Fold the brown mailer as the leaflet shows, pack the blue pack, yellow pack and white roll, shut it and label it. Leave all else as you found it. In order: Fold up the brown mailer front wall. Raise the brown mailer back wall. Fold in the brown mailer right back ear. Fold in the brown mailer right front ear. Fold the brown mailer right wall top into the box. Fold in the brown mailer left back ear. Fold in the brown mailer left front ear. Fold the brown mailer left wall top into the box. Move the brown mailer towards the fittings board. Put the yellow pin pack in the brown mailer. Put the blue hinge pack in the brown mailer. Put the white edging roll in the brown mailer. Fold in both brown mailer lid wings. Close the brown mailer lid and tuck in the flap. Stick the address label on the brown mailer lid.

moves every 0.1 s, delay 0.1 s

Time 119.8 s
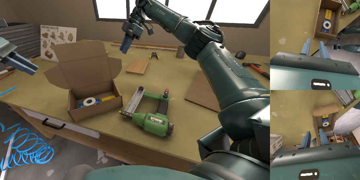C540 R487550380454586479540499408030e555525333 L402554343551583522540500408030e394536264 E474540

hold
hold
R499500500
R497506499 L503505502
R492516496 L509515505
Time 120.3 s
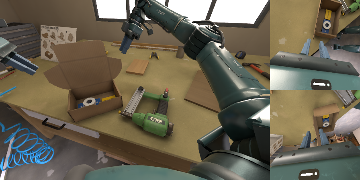C540 R486551380454587480539500408030e555525333 L402554343551583522540500408030e394536264 E474540

R488525494 L514524507
R486529493 L517527508
R489523494500500500470 L514521506501500499470
R494511497 L507511504
R498502499 L501502501500500500500
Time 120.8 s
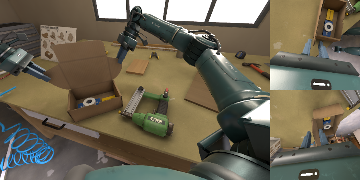C540 R481563377454587480540500408023e556531334 L409565346551583522540500408020e394543264 E474540

hold
hold
hold
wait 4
R500500499500502500500 L500500499500499500500
R501500498500504500500 L501500498500496500500
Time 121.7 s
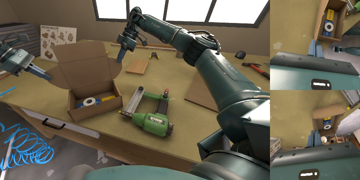C540 R480563377454587480539500408002e556532334 L409565346551583522540500408002e394543264 E474540

R501500495500512500500 L503500495500488500500
R502501491500522499500 L506500491500477500500
R502501487500530497500e531491494 L510500489500470500500
R501501485499534495500 L512500488500467500500
R499501485498536494500 L514500489500464500500
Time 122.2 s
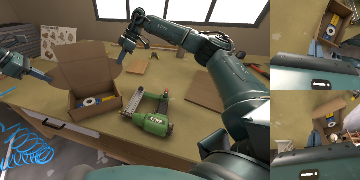C540 R481563374451587495510500400002e568531333 L411565343542583537566500425002e385549254 E474540

R497501485497538493500 L517500491500462500500
R495502484497540493500 L518500493501461500500
R493502484497540493500 L520501495502461500500
R492503485496539495500 L520501497503462500500
R491504487496538497500 L520502499505463500500
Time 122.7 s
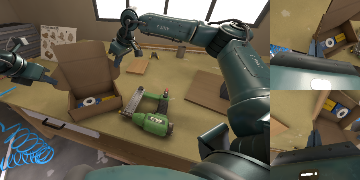C540 R479562366467591524442501418002e569522331 L419565338507582556599501487002e381550247 E474540

R491504487497536499500 L519502500506465500500
R492505488497533501500 L517504501508468500500
R494507489498527502500 L515505500510474501500
R499509489500517503500 L511508496513484504500
R503511489502509504500 L508510493515492506500e501505500
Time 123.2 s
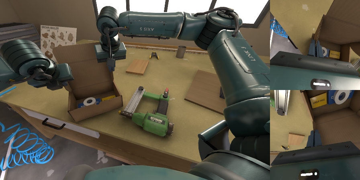C540 R475563359484592537407499463002e558516331 L428567338473576558590499543002e390549259 E474540

R505513489503504504500 L506513492516497506500e494500493
R505514490504501504500e511502499 L504514492516500506500e493498490
R506515491504498503500 L502515492514503507500e491500489
R506513493503496501500 L501513493510504506500e494503491
R504509497501497500500 L501509496505503503500
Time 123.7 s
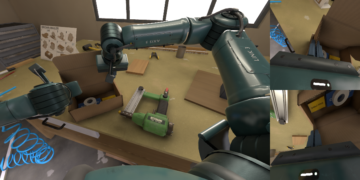C540 R476569353481586548404494473002e562516330 L431572334459552575586494552002e387550256 E474540

R502505499 L500506498501502501500
hold
hold
R500502501498500499520
hold
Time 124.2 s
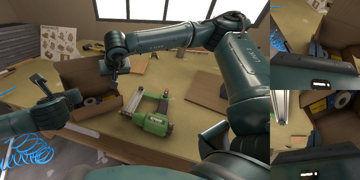C540 R477571351479584550405494469002e564517330 L431574332459543580588495548002e386551254 E474540

hold
hold
R500499500499500500500
R501496497
R502491494
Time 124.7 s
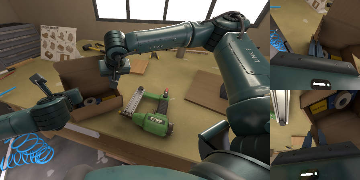C540 R477572351479585549405495469022e564518330 L431574332459542581588495548002e386551254 E474540

R504483491
R508477490500500500505
R523475498
R540477510500500500512
R541479515499498500500
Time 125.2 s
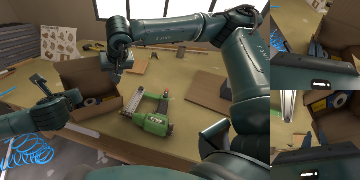C540 R483562348479585549405495469027e570514328 L431574332459543581588495547002e386551254 E474540

R530479513499496499507
R514478511497484499500e520502491
R502479511493470498507e514503494
R496480512491460498500
R494482511491456498507
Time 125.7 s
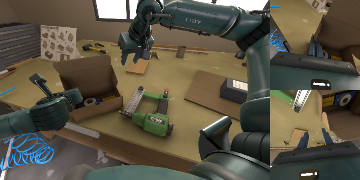C540 R496552354472587541412494454045e585517323 L431574332459543581588495547002e386551254 E474540

R494485511491454498500
R493486511491453499506
R492489510493457500500
R491494508495464502500
R480497503497471504500
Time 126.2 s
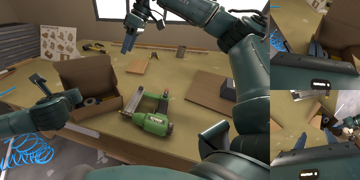C540 R492542361460591490480480404061e574519328 L431574332459543581588495547002e386551254 E474540

R465499496499475505505
R450500488500478506500
R442500484500480506500
R441501482499483505500
R444501482499485504508
